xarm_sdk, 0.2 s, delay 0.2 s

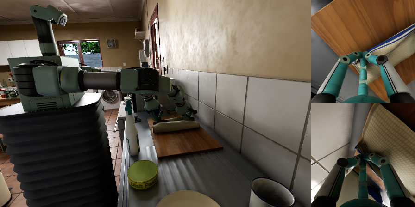R 707 18 62, 49 41 -77, -87 23 -43, 0, tips 0 -7 147, 10 3 147, -5 2 147. L 520 54 57, 32 5 -94, 94 -13 32, 0, tips 0 6 148, 4 -4 147, -10 -5 147. Base. Camera 316 -786 407, 22 94 -27, 97 -24 -7
right.set_servo_cartesian([707.0, 17.8, 62.0, -150.8, 28.4, -90.1])
right.set_gripper_position(0)
right.move_thumb(0.0, -7.4, 147.1)
right.move_index(10.1, 3.4, 147.5)
right.move_middle(-5.1, 2.2, 147.4)
left.set_servo_cartesian([520.0, 54.4, 56.6, 161.5, -5.0, 83.7])
left.set_gripper_position(0)
left.move_thumb(0.0, 5.5, 147.6)
left.move_index(4.4, -3.9, 147.1)
left.move_middle(-10.4, -5.4, 147.2)
base.move(0.0, 0.0, 0.0)

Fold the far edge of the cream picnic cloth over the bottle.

right.set_servo_cartesian([707.3, 16.3, 62.9, -150.8, 28.4, -90.1])
right.set_gripper_position(39)
right.move_thumb(0.0, -25.4, 147.6)
right.move_index(19.6, 11.4, 147.0)
right.move_middle(-18.6, 10.7, 146.9)
left.set_servo_cartesian([520.8, 52.8, 58.3, 161.5, -5.0, 83.7])
left.set_gripper_position(71)
left.move_thumb(0.0, 28.0, 149.5)
left.move_index(22.4, -12.9, 148.1)
left.move_middle(-23.9, -14.0, 147.7)
base.move(-0.1, -0.1, 0.0)
